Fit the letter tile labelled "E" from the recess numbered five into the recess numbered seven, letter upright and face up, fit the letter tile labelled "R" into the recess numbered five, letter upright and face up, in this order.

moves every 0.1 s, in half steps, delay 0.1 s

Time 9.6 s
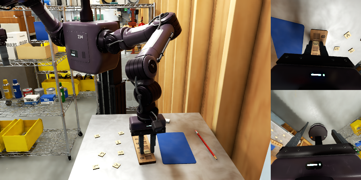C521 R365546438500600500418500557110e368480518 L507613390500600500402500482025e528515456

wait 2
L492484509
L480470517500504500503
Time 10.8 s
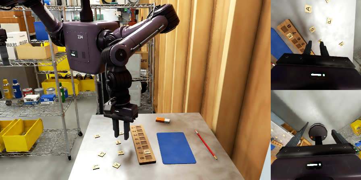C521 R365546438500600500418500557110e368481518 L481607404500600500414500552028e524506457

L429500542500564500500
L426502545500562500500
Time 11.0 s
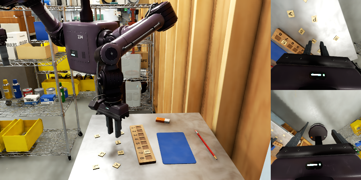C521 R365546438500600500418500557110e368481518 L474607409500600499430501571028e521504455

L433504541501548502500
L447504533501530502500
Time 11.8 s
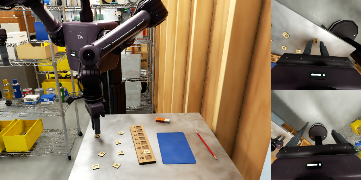C521 R365546438500600500418500557110e368481518 L459610417500600500456500590028e514501450

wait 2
L501500502
L500500500
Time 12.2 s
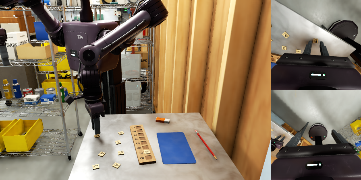C521 R365546438500600500418500557110e368481518 L459610417500600500456500590028e514501450

hold
hold
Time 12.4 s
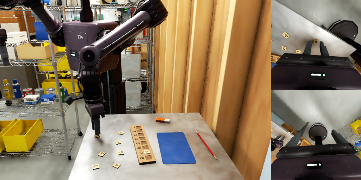C521 R365546438500600500418500557110e368481518 L459610417500600500456500590028e514501450

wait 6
L501510504
L502524506
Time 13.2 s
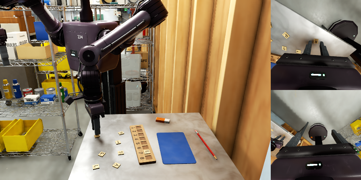C521 R365546438500600500418500557110e368481518 L459610417500600500456500590028e514502449

L501524504
L501514502
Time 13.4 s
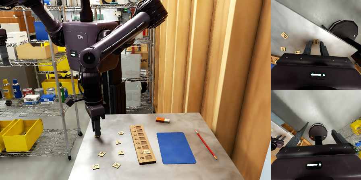C521 R365546438500600500418500557110e368481518 L459613417500600500456500590028e513502449

L501506502
L501502504
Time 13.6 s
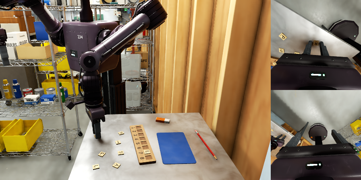C521 R365546438500600500418500557110e368481518 L459615417500600500456500590028e513503448

L499500504
hold
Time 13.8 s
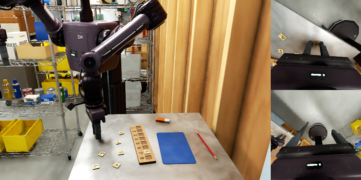C521 R365546438500600500418500557110e368481518 L459615417500600500456500590028e513503448

hold
L501498502500500500486
hold
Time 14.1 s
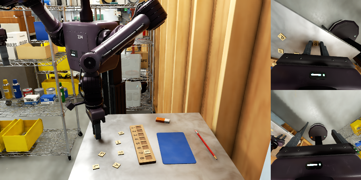C521 R365546438500600500418500557110e368481518 L459615417500600500456500590028e513503448

hold
hold
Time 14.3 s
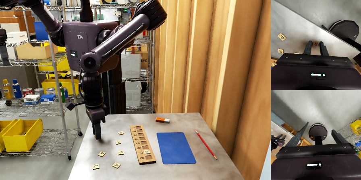C521 R365546438500600500418500557110e368481518 L459615417500600500456500590017e513503448

hold
hold
L501492502500500500496
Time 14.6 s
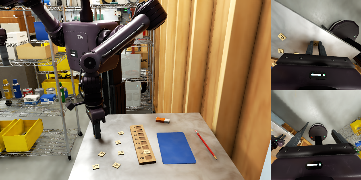C521 R365546438500600500418500557110e368481518 L459615417500600500456500590017e513503448

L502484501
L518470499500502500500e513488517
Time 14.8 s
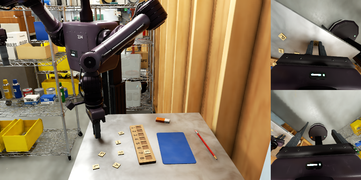C521 R365546438500600500418500557110e368481518 L459614417500600500456500590017e513503448

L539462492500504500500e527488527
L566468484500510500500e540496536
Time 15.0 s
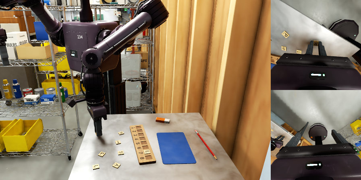C521 R365546438500600500418500557110e368481518 L462611416500600500457500590017e515502450

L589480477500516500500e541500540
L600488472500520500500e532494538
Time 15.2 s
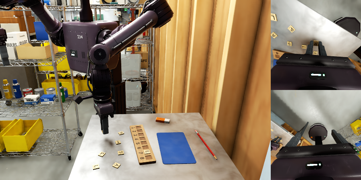C521 R365546438500600500418500557110e368480518 L470608414500600500462500592018e520502454

L601494474499522498500e520486532
L601498474499522498500e509484524
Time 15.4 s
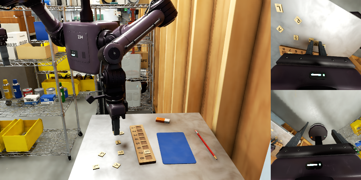C521 R366546438500600500418500557110e368481518 L484607409499600500471500596017e525500461

L597502475499520498500e505488515
L582506479499514498500e502496506
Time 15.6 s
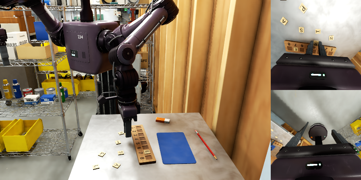C521 R365546438500600500418500557110e368481518 L492607407499600500477500597017e525499463

L562512485498508499500e499502498
L539514490
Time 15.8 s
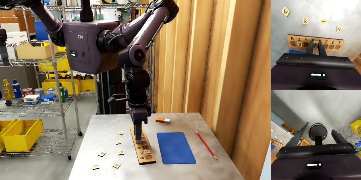C521 R365546438500600500418500557110e368481518 L502609404500600500482500598017e526498464

L520514496500502500500
L507510502
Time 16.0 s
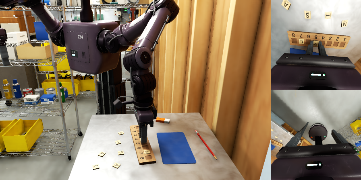C521 R365546438500600500418500557110e368481518 L504610403500600500482500598017e526499464

L501504504
L499500502
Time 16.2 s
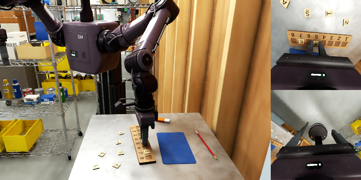C521 R365546438500600500418500557110e368481518 L505612403500600500483500599017e526499463

hold
hold
hold
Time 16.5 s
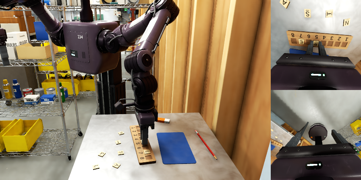C521 R365546438500600500418500557110e368481518 L505612403500600500483500599017e526500463

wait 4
L499498504
L499500504
L499502504
L499504504
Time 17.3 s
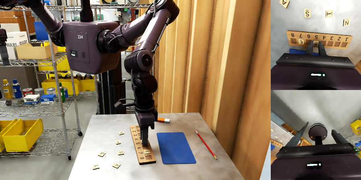C521 R365546438500600500418500557110e368481518 L505612403500600500483500599017e526500463

L499504502
L501502502
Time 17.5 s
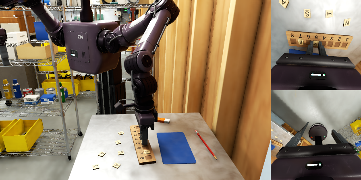C521 R365546438500600500418500557110e368481518 L505613403500600500483500599017e526500463

hold
hold
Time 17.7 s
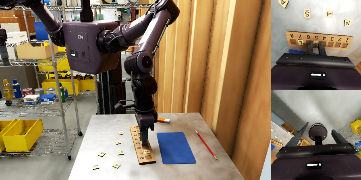C521 R365546438500600500418500557110e368481518 L505613403500600500483500599017e526500463

hold
L499498504500500500510
L499498504500500500504
L499492504
L499482504
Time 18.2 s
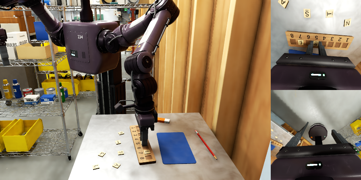C521 R365546438500600500418500557110e368481518 L505613403500600500483500599017e526500463

L500464506
L498444509
